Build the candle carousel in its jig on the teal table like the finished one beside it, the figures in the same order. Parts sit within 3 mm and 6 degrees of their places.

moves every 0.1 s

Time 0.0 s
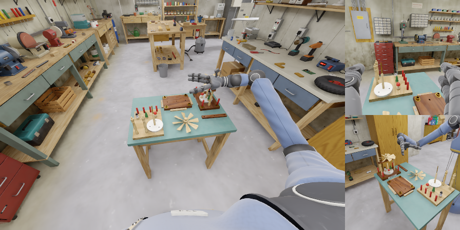C544 R525590419401509505505505600152t500408677i515590678m485590678e644625318

R499498499
B504500500
B514500500
R499500500 B523500500
B525500500
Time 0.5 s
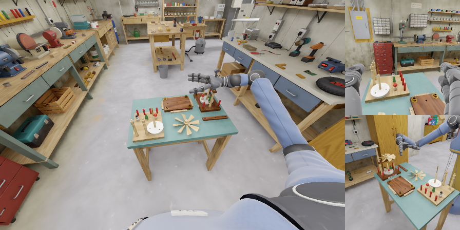C544 R525590420401509505505505600152t500408677i515590678m485590678e644625318

B518500500
hold
hold
hold
hold
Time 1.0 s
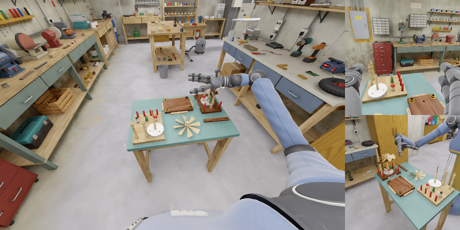C544 R525589419401509505505504600152t500408677i515590678m485590678e644625318

hold
hold
hold
hold
hold
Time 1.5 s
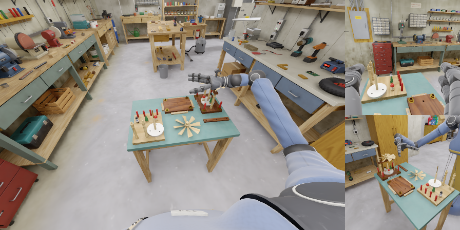C544 R525590419401509505505505600152t500408677i515590678m485590678e644625318

hold
R494498500501496497500t500507500i500493500m500493500
R490498500501492494500t500512500i500488500m500488500
R486497501502490491500t500511500i500489500m500489500e490476536
R484497500504489489500t500509499i500490499m500490499e487472540
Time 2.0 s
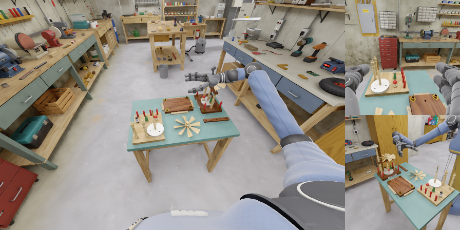C544 R522590419401516496496503600138t500419677i515579679m485579679e642618327

R482497499505489487500t500507499i500489499m500489499
R482496499506489486500t500506500i500489500m500489500
R482497500507490486500t500506500i500488500m500488500
R482497500507491487500t500507500i500487500m500487500e490459534
R483498500507492487500t500508500i500488500m500488500e496454528
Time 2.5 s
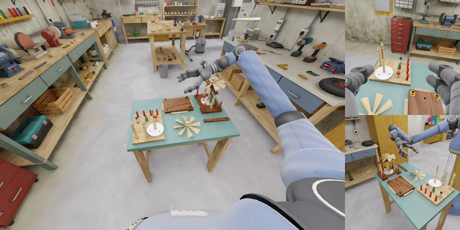C544 R512590419411542480475495597108t500430677i515561678m485561678e635600347

R483497499508492487500t500508500i500488500m500488500e498451525
R482498499508493487500t500508500i500488500m500488500e495451525
R481499499509494486500t500509500i500488500m500488500e492453523
R478499499511494485500t500510500i500488500m500488500e488453523
R476500498512494484500t500510500i500488500m500488500e484452524
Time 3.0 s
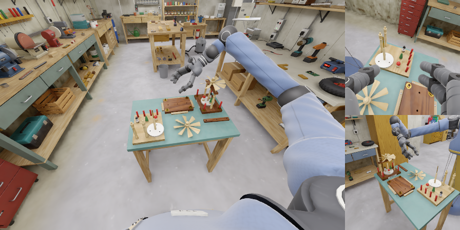C544 R502591419428566479461487591078t500443677i515544678m485544678e631574360

R474502498513494483500t500510500i500488500m500488500e481454522
R473503498514495483500t500511500i500488500m500488500e478453522
R472505498514495483500t500512500i500488500m500488500e476452520
R472506498515496483500t500512500i500488500m500488500e474451519
R472508498515497484500t500512500i500495500m500495500e473453516
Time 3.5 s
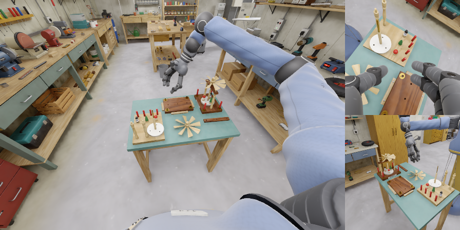C544 R488595419453588493447479582044t500460677i515526678m485526678e619549371

R472510498515498484500t500512500i500495500m500495500e469452515
R473515497515498484500t500512500e465454514
R472516497515498485500t500502499e461454513
R474521497515499486500t500509497i500491497m500491497e458457511
R476524498514499487500t500505500i500499500m500499500e455458509
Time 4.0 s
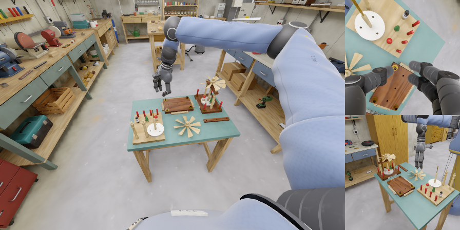C544 R475606420478596516438474574025t500472675i515520677m485520677e600523378

R480528497514500487500t500510498i500494498m500494498e452462508
R483531497513500488500t500498501i500504501m500504501e448464506
R486532497511500490500t500499501i500503501m500503501e449470504
R489532497509500492500e455483504
R492530498506500495500e468502506
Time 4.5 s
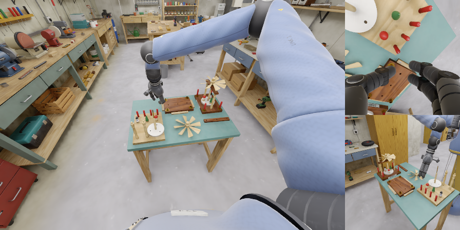C544 R469623419497594535433472569025t500475676i515522678m485522678e574506381

R494527498504500497500
R497522498
R498517498
R499508499
hold
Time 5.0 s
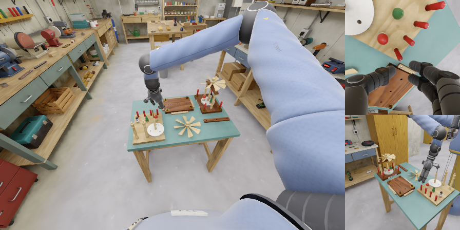C544 R467633419498593538433471568025t500475677i515522678m485522678e568511383

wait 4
R499498498
hold
hold
R499498499
hold
hold
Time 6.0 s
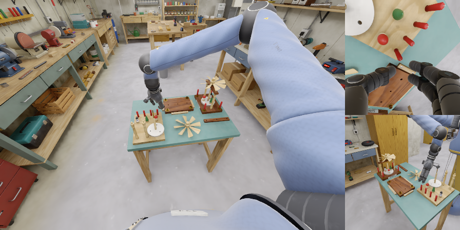C544 R467633419498593537433471568025t500475677i515522678m485522678e568511383

R498506502
R498514505500501499500
R499520503e493514504
R499520500t500503500i500498500m500498500e496513503
R499519498t500503499e498514503
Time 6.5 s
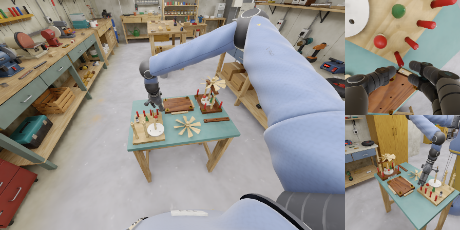C544 R467641421499593537433472569023t500476676i515522678m485522678e565515385

R499516498t500503500i500497500m500497500e499513503
R499509499
R499504499t500504499i500497499m500497499
Rt500501500i500499500m500499500
Rt500504499i500497499m500497499
Rt500499500i500500501m500500501
Rt500503499i500498499m500498499
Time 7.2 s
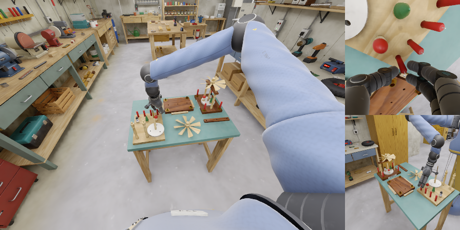C544 R467646421499593537433472569015t500481676i515518678m485518678e564519385

Rt500503501i500496501m500496501
Rt500503501
Rt500502501
Rt500504500i500495500m500495500
Rt500505500i500494499m500494499
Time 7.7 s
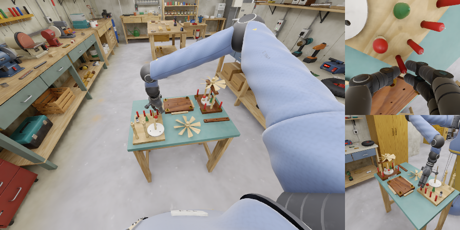C544 R467646421499593537433472569007t500484677i515514679m485513678e564519385

Rt500499500i500499499m500494499
Rt500501500i500497499m500499500
Rt500504498i500495498m500499499
Rt500509497i500493498m500497499
Rt500510496i500491497m500495498
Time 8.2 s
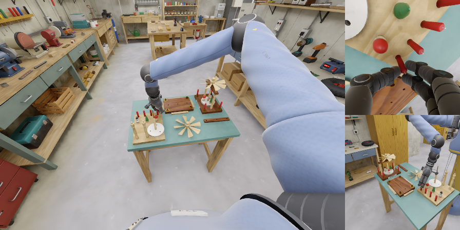C544 R467646421499593537433472569003t500486676i515514679m485508677e564519385

hold
Ri500490497
Ri500489496m500498499
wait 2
R500488499
R502477501
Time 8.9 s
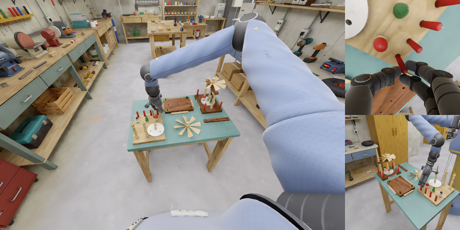C544 R467643421499593537433472569000t500487676i515514679m485504675e565518385

R513472510
R527474522e530487493
R540480532e538492492
R547486538e543497491
R550492541e543502491
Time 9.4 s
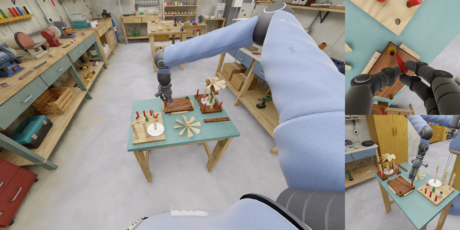C544 R486633437499593537433472569000t500487676i515514679m485504675e581512381

R550494541e539505491
R549496540e536507491
R550497541e533507491
R550498541e528507492
R549500539e526508492
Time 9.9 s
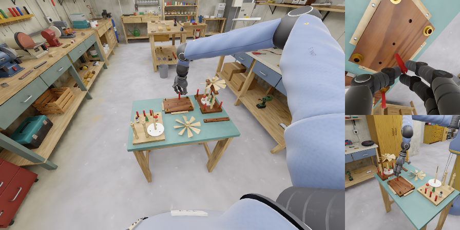C544 R512632459499593537433472569000t500487676i515514679m485504675e599514376

R544501536e521510494
R539503531501501500500e515510496
R528504523e509509498
R518504514e506508499
R508503506
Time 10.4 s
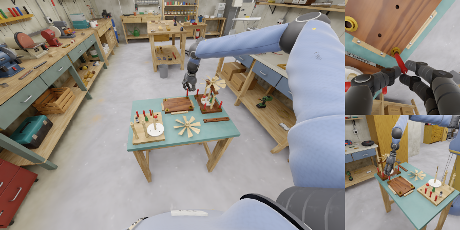C544 R529634473499593537434471569000t500487676i515514679m485504675e607517374

R502503500
R499502498
R499501498
hold
hold
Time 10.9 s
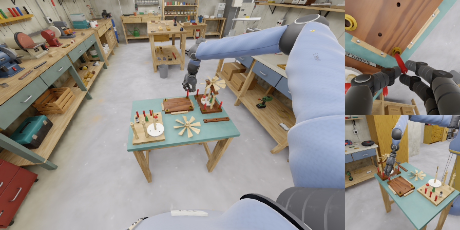C544 R529636473499593538434471569000t500487676i515514679m485504675e607518374

R499498499
hold
hold
R499498499
hold
R498497499
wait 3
R499499499
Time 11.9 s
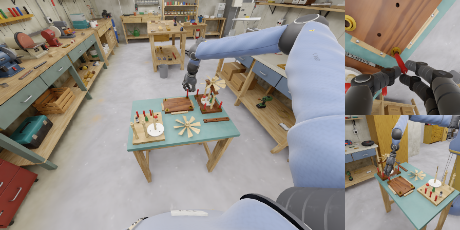C544 R528636473499593538434471569000t500487676i515514679m485504675e607518374

R498501500
R496503500
R497504499
R499504499
R500504499
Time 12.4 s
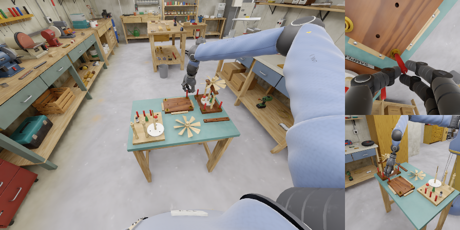C544 R528638473499593538434471569000t500487676i515514679m485504675e606520375

R500504499500500502500
R501504498500500503500
R502503498501500503500
R500503498
R499504499
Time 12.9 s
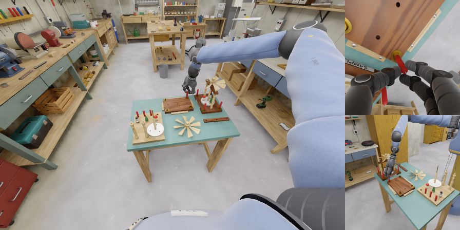C544 R528641473496592538435468569000t500487676i515514679m485504675e609522374

hold
hold
Rt500505498i500490496
Rt500502499i500496498
Rt500499500i500501500m500501500
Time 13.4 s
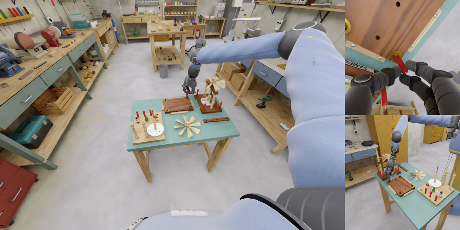C544 R528642473496592538435468569000t500487676i515515679m485504675e609523374

Rt500498500i500502500m500502500
Rt500497500i500503500m500504500
R499499499t500496500i500503500m500504500
hold
Rt500499500m500506501
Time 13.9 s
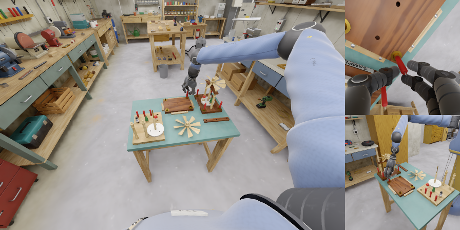C544 R528642473496592538435468569009t500482676i515519679m485508675e609523374

R499497498t500498500i500501499m500508502
R499485499t500494500i500505499m500513502e499493499
R498470499e500486497
R489461492500499500500i500504500m500508501e498482497
R478462483499498500500e494482499
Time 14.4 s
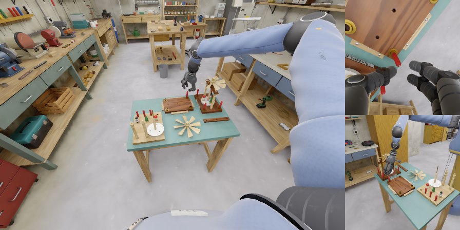C544 R525630471495592538434468568023t500476676i515523678m485522678e609517373

R463471474499497499500t500499501e487484502
R453483467499497499500e480490506
R447494462499496499500e475495509
R446498461499495499500e473497510
R447501461499495499500e472499510
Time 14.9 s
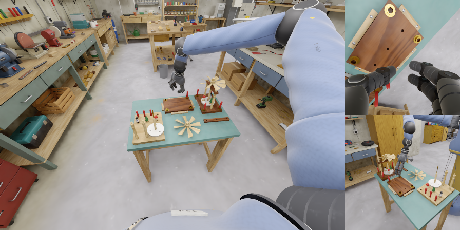C544 R500624453493593537429470563025t500476677i515523678m485522678e599510375

R448504461499495499500e469501511
R448506462499495500500e467502511
R447508461499495500500e465504511
R448510461499495500500e461506511
R449511462499495499500e460506510
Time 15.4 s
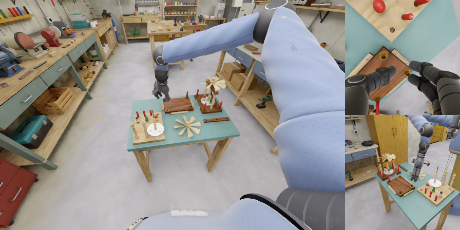C544 R472629432491593535423471557025t500476677i515523678m485522678e580510381

R452511465499496499500e461507509
R457512469499497500500e465508507
R468510476
R479509484500499500500
R489505491500499500500
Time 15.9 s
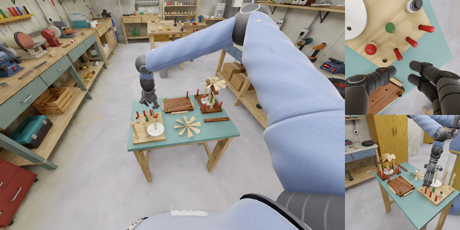C544 R455635419491594534420472554025t500476677i515523678m485522678e563513384

hold
hold
hold
R499509499
R499520499t500503500i500497500m500498501
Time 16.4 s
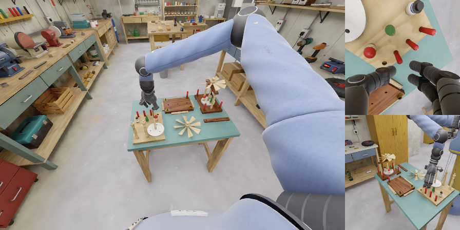C544 R455639419490594534420472554025t500476677i515523678m485522678e562514385

R499522499t500504499i500497499m500498500
R500517499t500504500i500496500m500497500e499513503
R500509498t500503499i500498499e499505501
R499504498t500505498i500496499m500496499e499505501
Rt500502500i500499500m500499500e500505501
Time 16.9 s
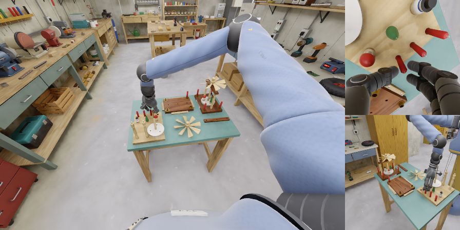C544 R455646419490594534420472554015t500482676i515518677m485519678e561519386

Rt500499501m500499500
R500499499t500498501
Rt500503500i500497500m500496500
Rt500505500i500496500
Ri500496500m500495500
